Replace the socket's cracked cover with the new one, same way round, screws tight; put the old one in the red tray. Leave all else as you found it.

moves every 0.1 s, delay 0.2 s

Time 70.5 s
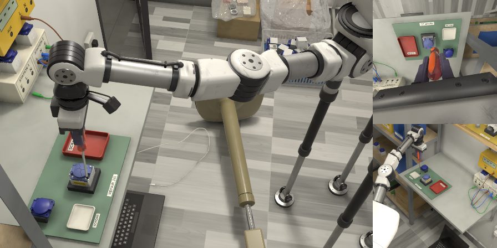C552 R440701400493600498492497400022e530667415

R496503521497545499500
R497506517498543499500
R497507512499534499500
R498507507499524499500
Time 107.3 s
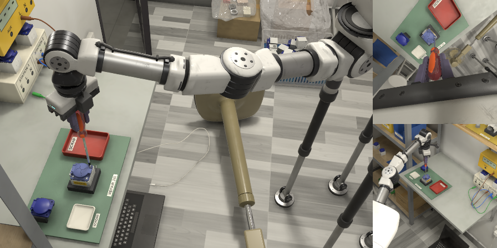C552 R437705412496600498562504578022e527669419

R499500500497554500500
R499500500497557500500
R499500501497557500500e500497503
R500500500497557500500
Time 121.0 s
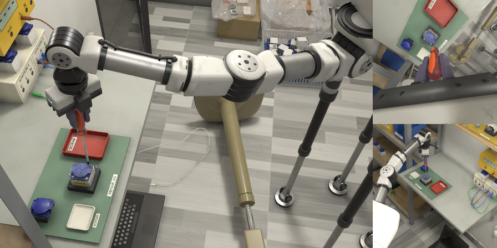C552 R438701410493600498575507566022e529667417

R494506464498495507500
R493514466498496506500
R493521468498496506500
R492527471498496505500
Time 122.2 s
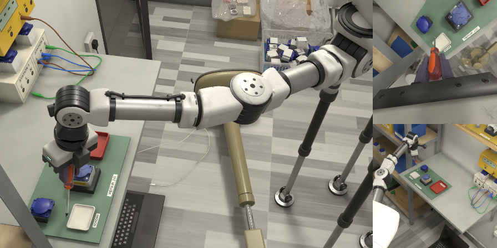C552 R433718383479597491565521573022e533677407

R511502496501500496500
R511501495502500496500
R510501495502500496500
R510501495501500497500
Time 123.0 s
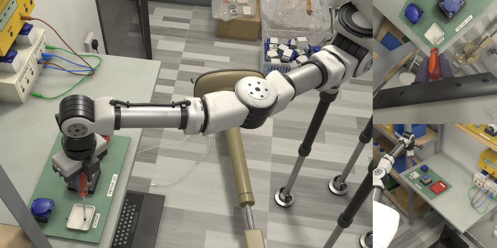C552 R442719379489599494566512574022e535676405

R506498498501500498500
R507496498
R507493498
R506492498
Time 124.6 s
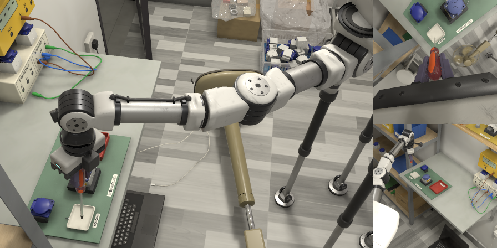C552 R439715379484598492556515581022e534675406

R490503502499495504500
R495502501
R498501500
hold
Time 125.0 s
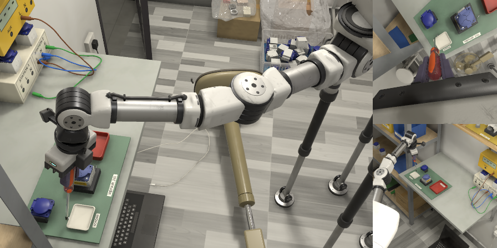C552 R433717380478597490548520585022e533676407

hold
hold
R500501501
R500502502
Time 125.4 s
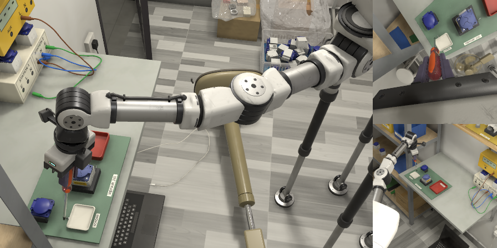C552 R433717380478597489547520586022e533677407

R500504502
R500505501
R500506500
R500506500
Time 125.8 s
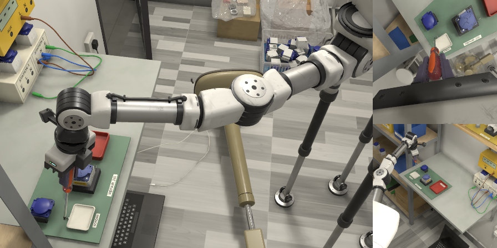C552 R433718381478597489547520586022e533677407

R500506500
R500505500
R500505500
R500506500
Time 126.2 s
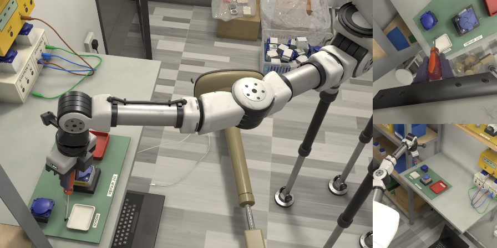C552 R433721381478597489548520586022e534679406

R500500500
hold
hold
hold
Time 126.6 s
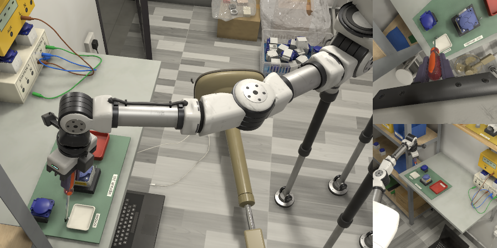C552 R433721381478597489548520586022e534679405

hold
hold
R501497500
R501494500501500500500
R501492502501500499500
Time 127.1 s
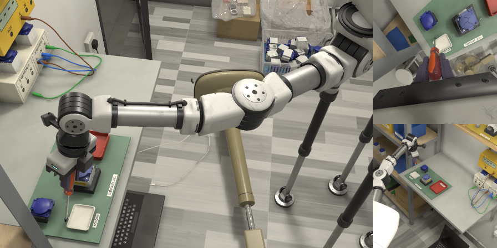C552 R433721381478597489548521586022e534679405

R501493505
R501496506500500499500
R502499504501500499500
R501501502501500499500
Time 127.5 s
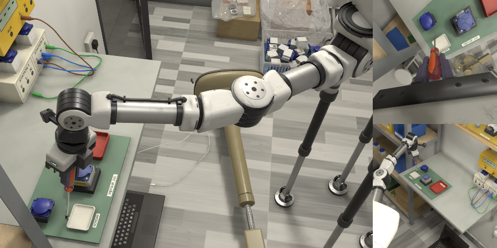C552 R433719383479597490548519586022e533678406

R500502501
R500501500500500499500
R500499500
R500497500
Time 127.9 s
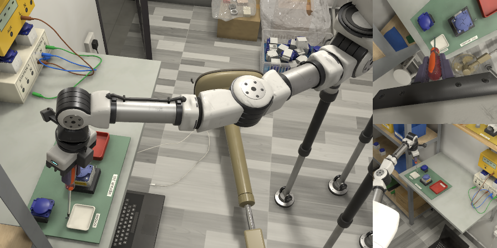C552 R434719383480598491548518586022e533678407

R500495500
R500493500
R500491500500500501500
R500490501
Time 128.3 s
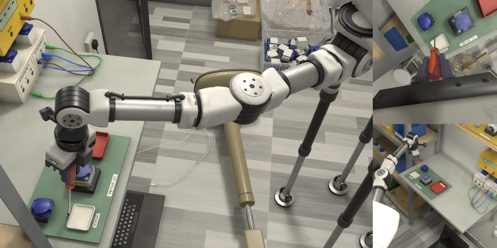C552 R434718383480598491548517586022e532677408

R500490500
R500494500
hold
R500499501
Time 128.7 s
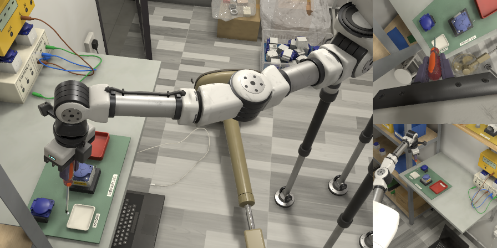C552 R434714383480597491548518586022e532675409

hold
hold
hold
hold
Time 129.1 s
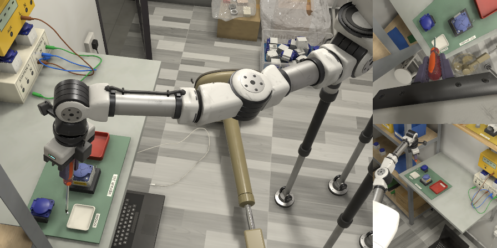C552 R434714383480597491548518586022e532675409

hold
R499503499499500501500
R498507499
R500510498500500500500
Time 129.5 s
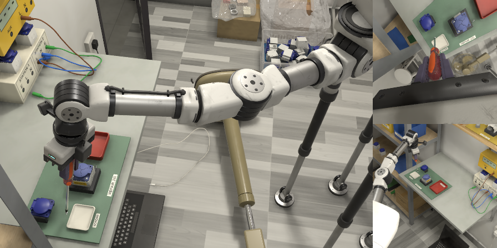C552 R433714383479597491548519586022e532675408

R503509497501500499500
R507505496501500497500
R509501496501500497500
R510499496501500497500
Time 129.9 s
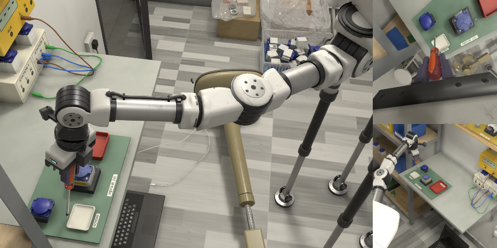C552 R434717382480598491548518586022e533677407

R510500495501500496500
R510501495502500496500
R510501496502500496500
R510501495501500497500
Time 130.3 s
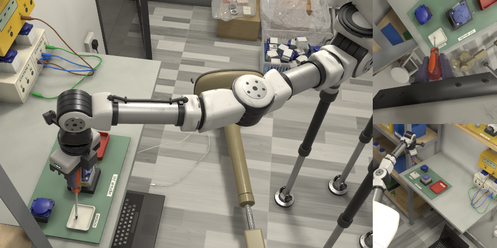C552 R438718380485599493549514586022e533677406

R509500496501500497500
R508500496
R507499497501500498500
R506499497501500498500
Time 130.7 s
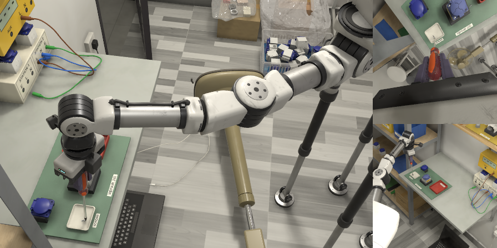C552 R442718379489599495549510587022e534677405

R505498498501500498500
R505496498
R505492499
R503491499
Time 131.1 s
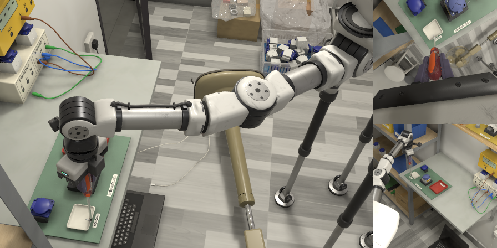C552 R444717377492600496549508587022e534677405

R502492500
hold
R500498500
hold
